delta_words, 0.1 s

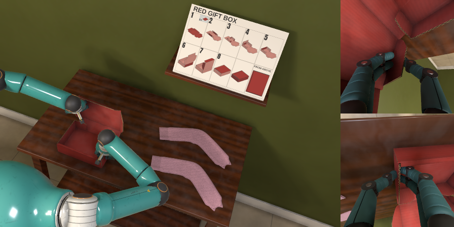R -116 1408 956, -6 96 28, -94 -14 31, 0, tips 0 -7 145, 12 7 146, -12 7 146. L -269 1322 1154, -6 80 59, -89 22 -39, 13, tips 0 15 145, 12 -15 146, -12 -16 147. Base. Camera 1455, 10 74 66, 99 -13 0

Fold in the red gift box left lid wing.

R right 0 tipaway 0t500519490i500485493m500481490 L right 4 down 3 tipaway 4 ccw 7 tipright 5 close 13t500496499i500500500m500508497 B500500500
